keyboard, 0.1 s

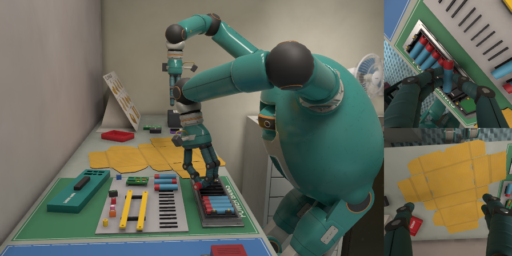R -61 176 1285, 0 100 0, 10 0 -99, 126, tips 0 -75 146, 12 74 147, -12 74 147. L 37 327 855, 20 96 -18, -73 27 63, 13, tips 0 15 146, 12 -15 147, -12 -15 147. Base. Camera 386, 1 22 98, 100 -3 0

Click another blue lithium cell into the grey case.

L> d7 f1 s1 k1 e10 l1 x13
